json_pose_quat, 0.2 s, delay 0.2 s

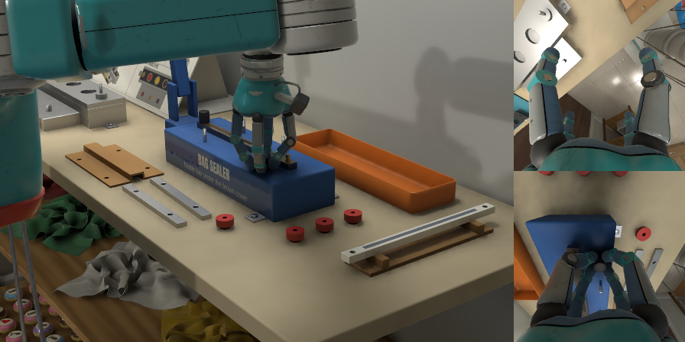R 453 -194 74, -1 1 -100, -64 77 1, 14, tips 0 -13 123, 14 0 123, 0 14 124, -13 0 123. L 339 337 191, 0 0 -100, 0 -100 0, 126, tips 0 73 123, 73 0 123, 0 -73 123, -73 0 123. Camera -275 -1090 495, 58 73 -35, 78 -63 -2
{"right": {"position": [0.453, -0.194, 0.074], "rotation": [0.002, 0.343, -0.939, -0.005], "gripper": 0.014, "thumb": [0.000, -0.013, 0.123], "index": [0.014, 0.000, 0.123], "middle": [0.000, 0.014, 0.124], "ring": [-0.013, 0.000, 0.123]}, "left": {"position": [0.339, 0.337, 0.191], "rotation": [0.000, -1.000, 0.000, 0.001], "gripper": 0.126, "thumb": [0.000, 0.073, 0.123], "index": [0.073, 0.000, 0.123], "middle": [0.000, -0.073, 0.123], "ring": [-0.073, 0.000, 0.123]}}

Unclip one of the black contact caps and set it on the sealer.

{"right": {"position": [0.453, -0.194, 0.089], "gripper": 0.028, "thumb": [0.000, -0.022, 0.123], "index": [0.023, 0.000, 0.123], "middle": [0.000, 0.024, 0.123], "ring": [-0.023, 0.000, 0.123]}}
